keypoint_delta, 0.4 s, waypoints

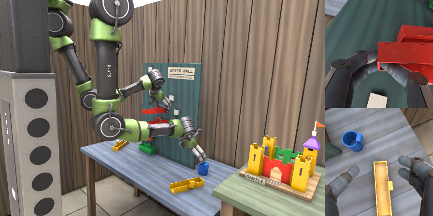R 195 426 981, 51 82 26, 45 0 -89, 63, tips 0 -41 146, 12 39 146, -12 40 147. L 34 232 1222, 53 77 36, -73 19 66, 0, tips 0 8 144, 12 -7 146, -12 -6 146. Base. Camera 588, 1 18 98, 100 -4 0

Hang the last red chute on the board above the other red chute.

R500500500t500500500i500500500m500501500 L567465442512496495511494494t500481490i500517492m500518491 B500500500
